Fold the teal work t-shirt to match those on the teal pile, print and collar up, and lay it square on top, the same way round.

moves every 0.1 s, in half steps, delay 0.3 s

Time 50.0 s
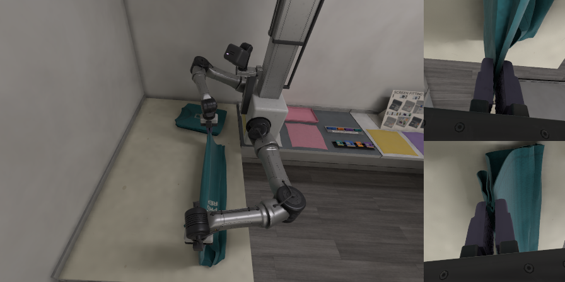C546 R507697457510600500599490495007e489635536 L500698304510600499599490495008e575657326

R464536502500500494500 L466536502498500494500
R466536502498500492500 L466536502498500492500
R466536502498500492500 L466536502500500492500
R466536502500500492500 L464536502500500492500
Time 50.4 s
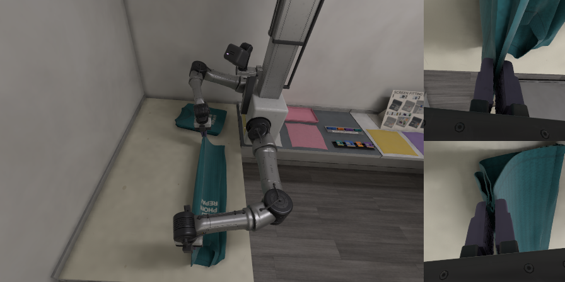C546 R500706457515599500599485495007e486643537 L492706304515599499599485495008e566662325

R466536502500500492500 L466536500498500492500
R466538502500500492500 L466536500498500492500
R468534502500500494500 L468534502498500492500
R472530500498500494500 L470532502498500494500
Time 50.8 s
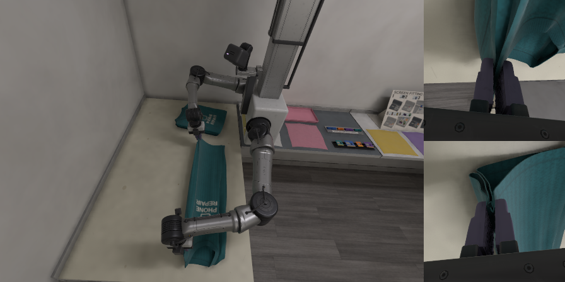C546 R492714458521598499598479495007e485651538 L485714305521598499598479495008e555669326

R476526501498500494500 L476526501498500496500
R480524501500500496500 L480522501498500496500
R484518501500500498500 L484518501500500496500
R488514501500500498500 L488514499500500496500
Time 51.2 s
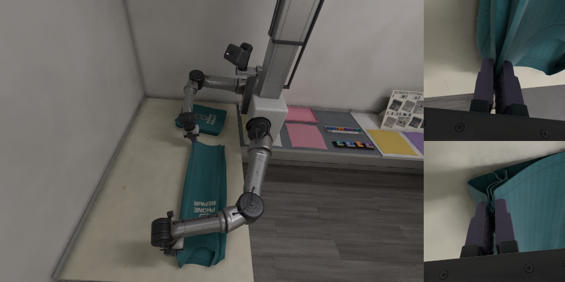C546 R485721458526596498596474495007e484659538 L478721305526597498596474495007e545676329

R490510501500500498500 L492510500
L494506502
R498502500
hold
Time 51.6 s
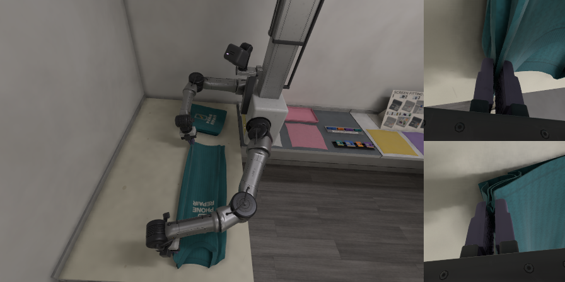C546 R482725458529596499596471495007e483662537 L475725305529596498596471495007e539679331

L500500498
hold
L500500500
hold
hold
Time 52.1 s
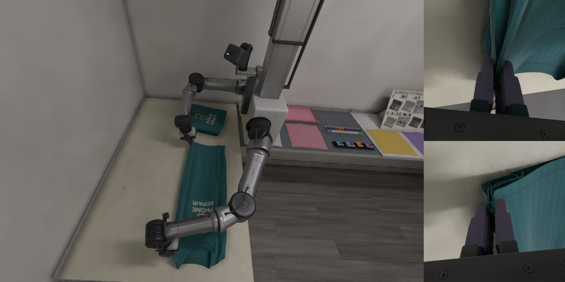C546 R481726458529596499596471495007e483663537 L474726305529596498596471495007e538679332

hold
R496502500500500498500 L496502500500500498500
R492504502 L492504500
R486508503500500496500 L486508501500500498500
R480512503 L482512503500500496500
R478514501500500496500 L478514503500500496500
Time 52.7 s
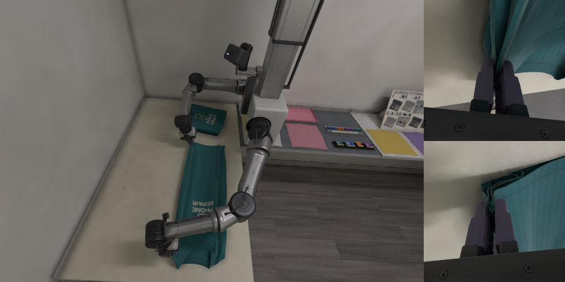C546 R481726458529596499596471495007e483663537 L474726305529596498595471495007e538680332

R478512501500500496500 L478512501500500496500
R480512501498502496500 L478512501500500496500
R480512503498502496500 L480512503498502496500
R484510503 L486510503
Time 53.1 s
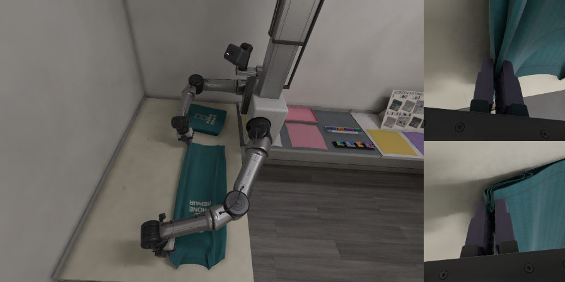C546 R477728459532595499595468495007e483666536 L470728306532595498595468495007e532682335

R490506501 L490506501500500498500
hold
hold
hold
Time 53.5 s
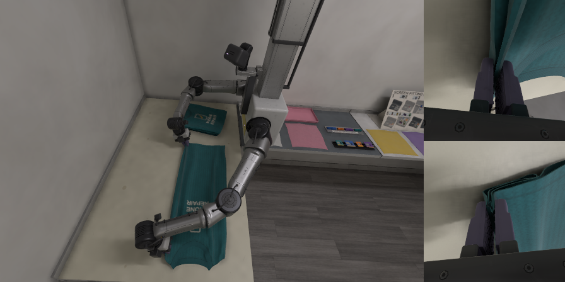C546 R473730459534594498594466495007e483669535 L466731306534594498594466495007e526683338

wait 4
R500500500500500498528 L500500500500500500528
hold
hold
hold
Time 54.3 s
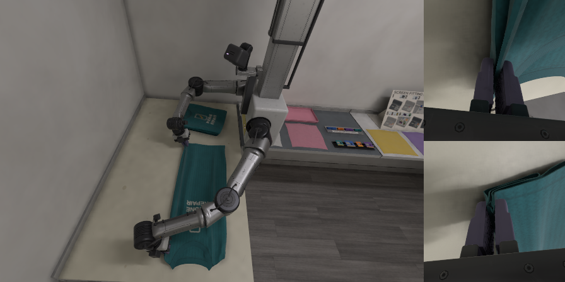C546 R472731459534594498594466495007e483669535 L465731306535594498594465495007e524684339

hold
hold
hold
hold
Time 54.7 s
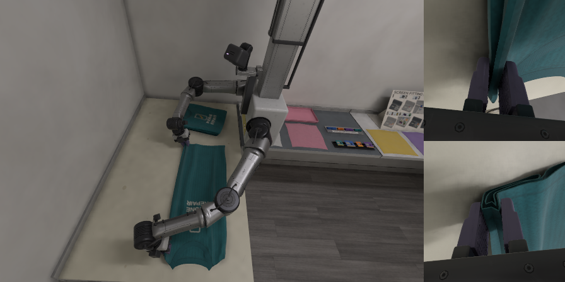C546 R472731459535594498594465495023e483669535 L465731306535594498594465495020e524684339

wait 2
R498498500 L498498500
R496494500 L494494500
R492486500500500502500 L490488501500500502500
R490480499 L486480501
R488476501502498502500 L484474501500500502500
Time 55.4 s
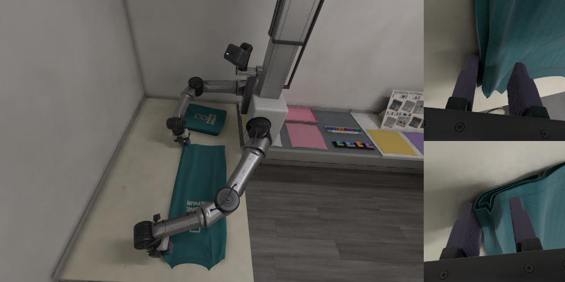C546 R472731459535594498594465495035e483669535 L465731306535594498594465495035e524683339

R484470501502498504500 L482470503500500502500
R482464499e502470498 L484466505500500504500
R482462499500500504535 L488462507500498504535
R484462497500496506500 L495460510500490506500
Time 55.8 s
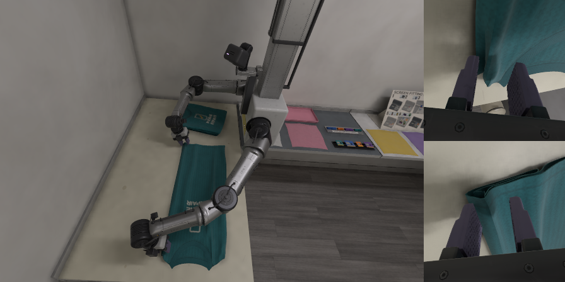C546 R470727459534594498594466495035e483667535 L462727306533594498594467495035e521682340

R488462497500490508500 L505460514500480508500
R490462495499486510500 L519462521498474508500e546484472
R490466493499486510500 L532464532498470508500
R491468489499484510500 L542464540499466510500
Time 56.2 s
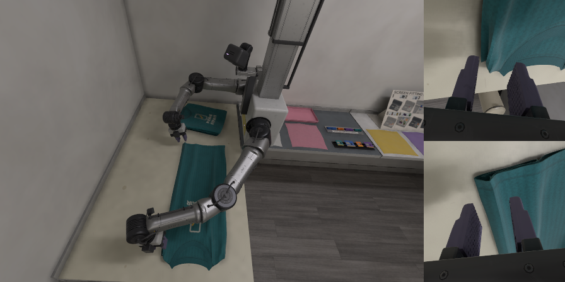C546 R466719459530595499595470496037e483661534 L460718308530595499595470498035e521679340

R493470490499484510500 L550466547499466510500
R493472490499486510500 L555470549499468510500
R493474490499486510500 L557476551499468510500
R493476488499484510500 L555482553499466510500
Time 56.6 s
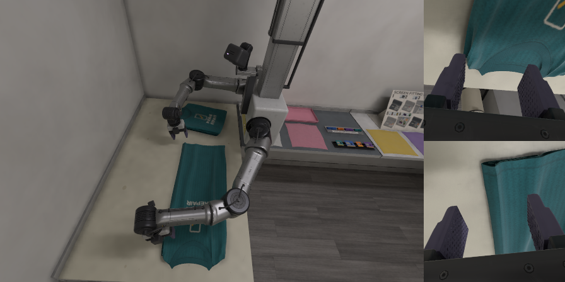C546 R464711457523597501597477507070e484655532 L466710315523597503595477520066e534676333

R493478486499484510500 L553486553498466508500
R493480486498482508500 L553490551498466506500
R493480488498482506500 L553494549498464504500
R495482486498482504500 L553496551498464504500
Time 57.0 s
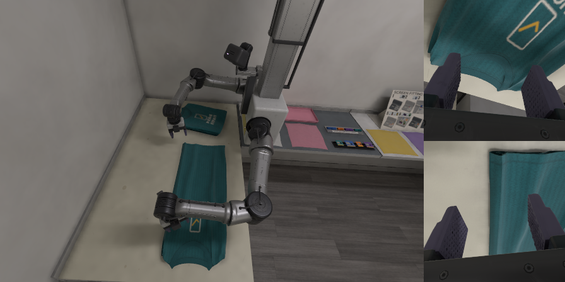C546 R462705455515599503597485519070e485651529 L478705326514599506589485543070e552670327

R495482484498482504500 L553496553498464504500
R493482482498482506500 L555496553496464504500
R493484482498482506500 L555496555496464504500
R495486482498482506500 L557496555498464504500e554474507
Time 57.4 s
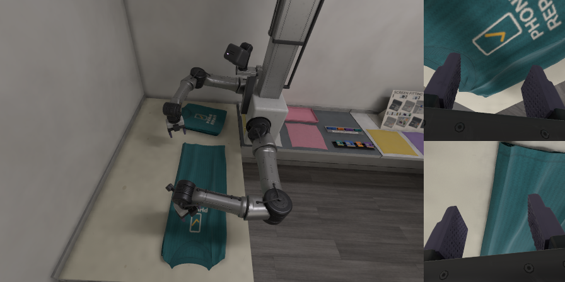C546 R461701452510599503594490532070e485649526 L489703337508600505575490566070e567661325

R495486482498482506500 L559498555498464504500
R495488482498482506500 L557498555496468504500
R495490482498484504500 L551498551498470502500
R497492484498488504500 L544500544498474502500
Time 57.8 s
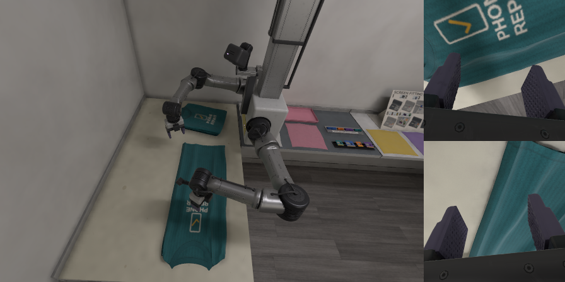C546 R459697448505600502589494545070e486647523 L502702349504600503554495584070e579654326

R497494486498490504500 L538500538498478502500
R497496490498490504500 L530500530500482502500
R498498492500492502500 L525500523500486502500
R498498494 L517500517500492500500
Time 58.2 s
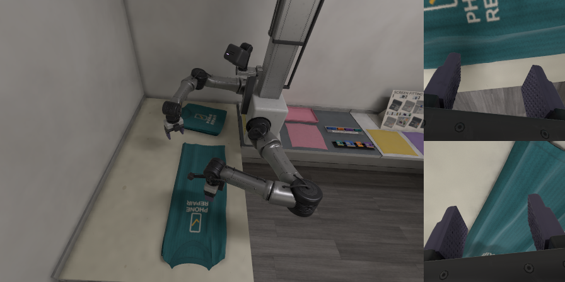C546 R459695444502600501583498555070e487647520 L513702360501600501534499594070e588649328

R500500496500498500500 L510500509500496500500
R500500498 L504500504
L500500502
hold
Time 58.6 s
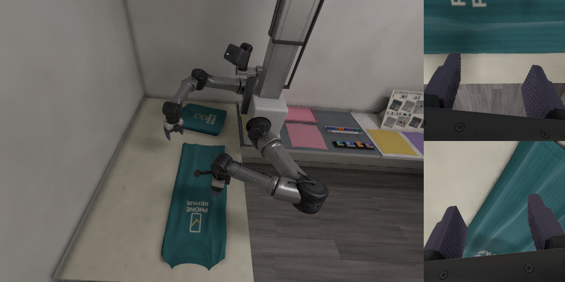C546 R458694442500600501580499560070e487647518 L519702366500600500523500597070e592646330

hold
hold
hold
Re500494502 Le498500498
R500502500 L500502500
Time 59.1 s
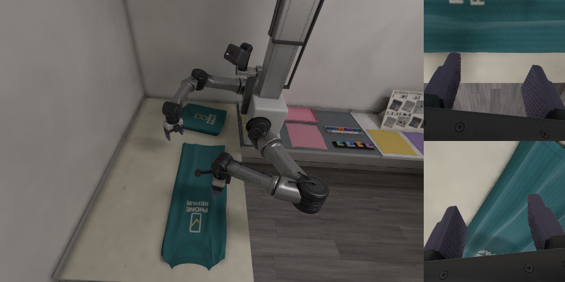C546 R458694442500600500580500560070e487647518 L519702366500600500523500597070e592646330

Re498492502 Le496486500
Re498490502 Le496480500
Re498488502 Le496476498
Re496490502 Le494476498
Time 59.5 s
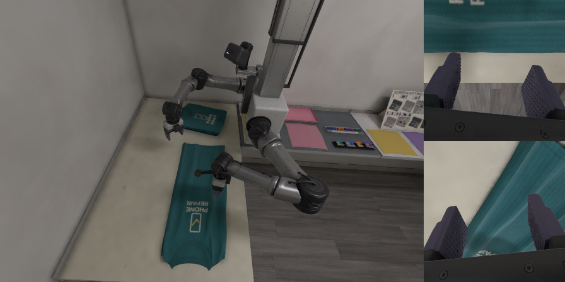C546 R458694442500600500580500560070e487646518 L519702366500600500523500597070e592646330

Re496486502 Le492472498
Re498484502 Le492470498
Re498484502 Le490470497
Re498484500 Le490468497
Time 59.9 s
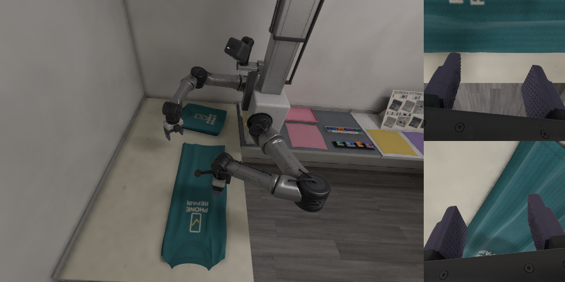C546 R458694442500600500580500560070e487643518 L519702366500600500523500597070e591641329

R500500500e498482500 Le488466497
Re498482500 Le486466497
Re498482500 Le484468495
Re498482500 L500502500e482468495
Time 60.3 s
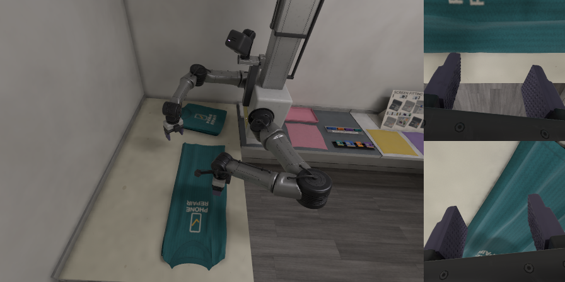C546 R458694442500600500580500560070e486640518 L519702366500600500523500597070e589634329

Re498480498 Le482466495
Re498480498 Le482466495
Re498482498 Le480468495
Re500480498 Le480468495
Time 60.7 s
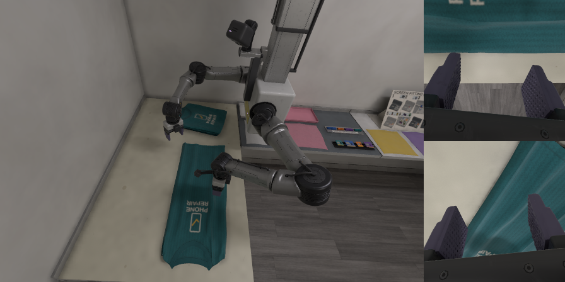C546 R458694442500600500580500560070e485636517 L519702366500600500523500597070e585627328

Re500480496 Le480470495
Re500480496 L500498500e480472497
Re500482496 Le480474497
Re500484496 Le482476497
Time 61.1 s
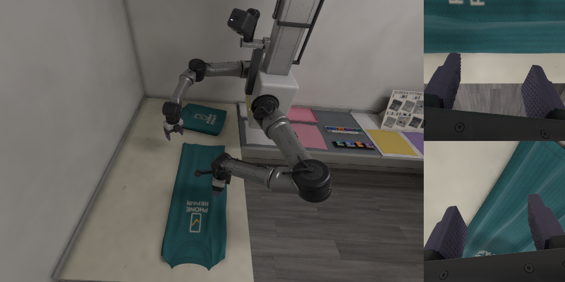C546 R458694442500600500580499560070e485631517 L519702366500600500523500597070e581620327

Re502484496 Le482478497
R500500500e502488496 Le484482497
Re502488498 Le484484499
Re502490498 Le486486499
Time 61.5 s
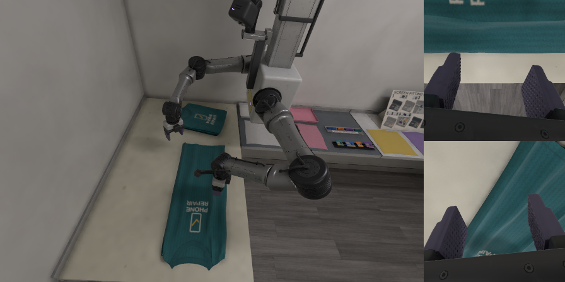C546 R458694442500600500580500560070e485627516 L519702366500600500523500597070e577614326

R500498500e500490498 L500498500e490486497
Re500490498 Le492488498
Re500492500 Le492492498
R500498500
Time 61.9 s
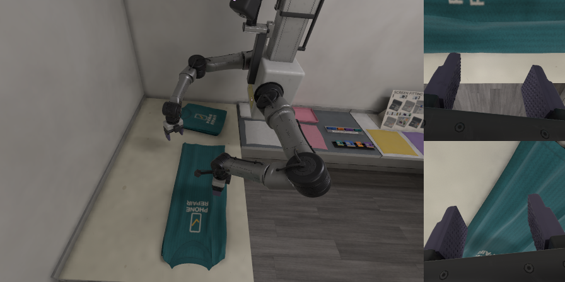C546 R458694442500600500580500560070e486625515 L519702366500600500523500597070e574610325

Re500496500 Le498496498
hold
hold
hold
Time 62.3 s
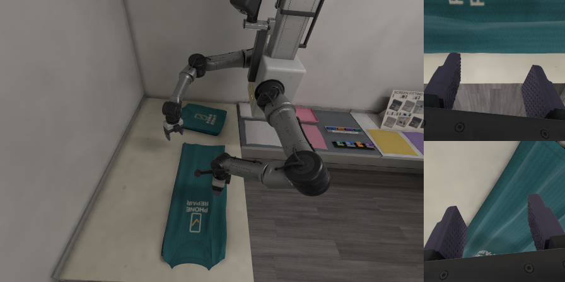C546 R458694442500600500580500560070e486624514 L519702366500600500523500597070e572608325

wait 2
R500500502
R500500504 L498498502 B500500501
R498500506 L496500502 B500500503
R498498506500502502500 L494500504 B500500504
